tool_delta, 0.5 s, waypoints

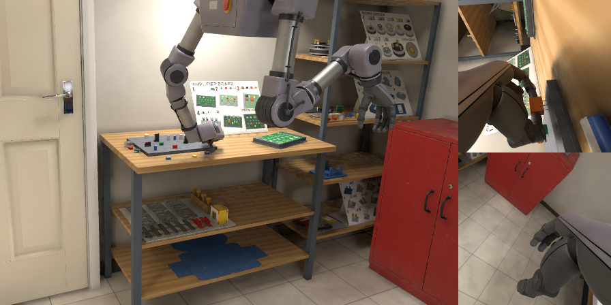R 457 281 1388, -15 98 -15, 85 21 49, 60, tips 15 9 125, 24 84 126, 5 84 125, -14 85 122, -36 84 110. L -63 531 2062, -45 52 73, -78 17 -60, 10, tips 16 -28 108, 22 -62 110, 5 -44 68, -12 -41 60, -27 -39 55. Base. Camera 564, 2 27 96, 100 -6 0

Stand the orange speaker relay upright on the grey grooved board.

R501500500500500500501t500500500i500500500m500499500r500501500l500500500 L502500502500500500490t500497499i500503498m500501500r500500499l500500500 B499500500
